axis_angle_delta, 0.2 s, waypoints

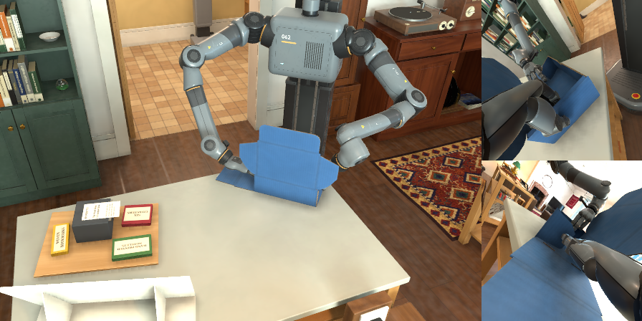R 502 -61 780, 4 37 -93, 5 93 38, 28, tips 58 103 74, 33 142 98, 6 153 102, -22 144 98. L 502 195 847, 2 0 -100, 21 98 1, 2, tips 18 -37 123, 24 -58 124, 6 -54 123, -14 -42 57. Base. Camera 1755 355 1829, -76 -28 -58, -36 93 1

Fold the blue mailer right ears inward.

right position: 0.2 0.0 -0.1; rotation: -0.45 0.55 -0.70 0.2; gripper: 2.8; thumb: 0.0 0.1 0.0; index: 0.0 0.1 -0.2; middle: 0.0 -0.1 0.0; ring: 0.0 0.1 -0.1
left position: 0.0 0.1 -1.0; rotation: 0.09 0.95 0.29 0.6; gripper: 0.0; thumb: 0.5 -3.6 -1.9; index: -0.1 1.8 -0.8; middle: 0.0 1.4 -0.8; ring: 0.0 0.0 0.0
base: 0.0 0.0 0.0
